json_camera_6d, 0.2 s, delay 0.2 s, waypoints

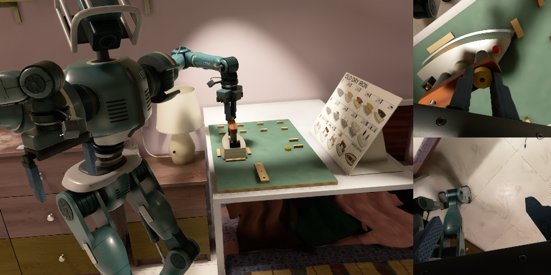R -281 88 702, 6 92 38, -55 35 -76, 110. L 98 -84 1406, 7 92 38, 68 -32 66, 23. Base. Camera 603, -6 -92 -38
{"right": {"position": [-0.281, 0.088, 0.702], "rotation": [0.830, 0.160, -0.535, -0.555, 0.346, -0.757], "gripper": 0.110}, "left": {"position": [0.098, -0.084, 1.406], "rotation": [-0.731, -0.212, 0.648, 0.679, -0.318, 0.662], "gripper": 0.023}, "base": [0.000, 0.000, 0.000]}

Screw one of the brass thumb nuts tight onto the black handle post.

{"right": {"position": [-0.281, 0.088, 0.702], "rotation": [0.830, 0.160, -0.535, -0.555, 0.346, -0.757], "gripper": 0.110}, "left": {"position": [0.098, -0.085, 1.406], "rotation": [-0.733, -0.212, 0.646, 0.677, -0.319, 0.664], "gripper": 0.031}, "base": [0.000, 0.000, 0.000]}
